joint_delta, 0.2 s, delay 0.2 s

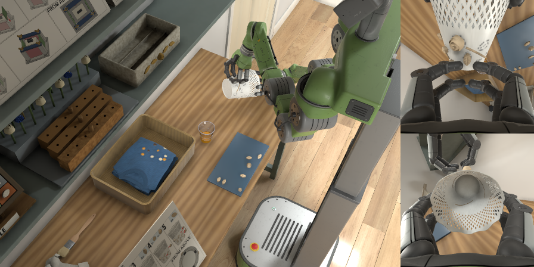R joints 50 -10 54 7 137 -135 25, 437 -247 161, 57 81 14, 81 -53 -23, 112, tips 18 -64 147, 18 64 147, -18 64 147, -18 -62 147. L joints -50 25 52 24 26 -129 59, 493 -160 235, 22 25 -94, -83 55 -5, 15, tips 19 16 131, 18 -15 131, -18 -10 130, -18 10 130. Torso joints 825. Base. Camera -22 1138 1606, 28 -55 -78, -87 -49 3

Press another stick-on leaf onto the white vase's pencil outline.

R500503497499503498500485t499529503i501460501m501459501r501537501 L499458535514508486508506t500502500i500497500m500493501r500507501 B500500500
